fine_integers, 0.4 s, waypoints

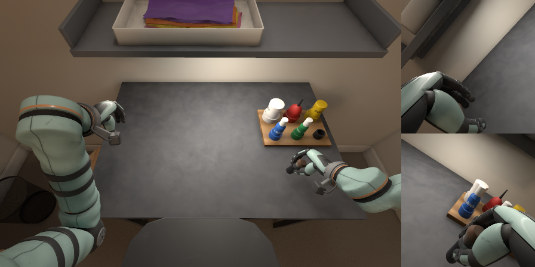R 338 -296 85, 9 27 -96, 99 -8 7, 16, tips 13 23 104, 18 51 105, 3 53 105. L 396 213 220, 7 0 -100, -100 1 -7, 29, tips 13 -19 104, 18 -60 105, 3 -60 105. Base. Head 0 52. Camera 126 -1 623, 52 0 -85, 0 -100 0
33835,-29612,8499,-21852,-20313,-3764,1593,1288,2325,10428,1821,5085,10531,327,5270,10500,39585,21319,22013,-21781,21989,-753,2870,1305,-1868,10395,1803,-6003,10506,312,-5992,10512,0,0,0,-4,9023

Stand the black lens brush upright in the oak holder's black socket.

43079,-42108,10660,-27302,-17925,-5525,86,1386,3605,10097,1742,4204,10230,408,4809,10347,39550,21301,22016,-21784,21990,-758,2877,1315,-1862,10393,1801,-6009,10504,323,-5967,10519,-8,-4,-1,0,9017
